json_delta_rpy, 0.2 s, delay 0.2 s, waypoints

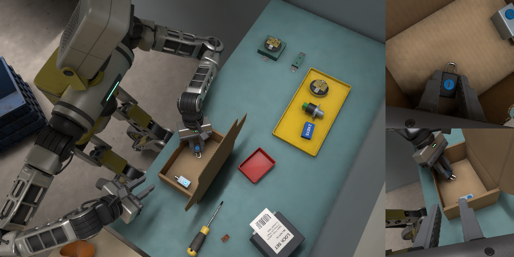R 335 -213 199, 26 77 -59, 95 -31 0, 26. L 398 2 36, 23 -31 -92, -81 -59 0, 23. Base. Camera 577 -351 1099, -19 36 -91, 91 41 -3

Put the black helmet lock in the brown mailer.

{"right": {"position": {"x": 0.3, "y": 1.0, "z": 0.2}}, "left": {"position": {"x": -0.1, "y": -0.3, "z": 0.2}, "rotation": {"roll": -0.3, "pitch": -0.3, "yaw": 0.5}, "grip": 0.16}, "base": {"forward": -0.5, "left": 0.0, "turn_left": 0.0}}
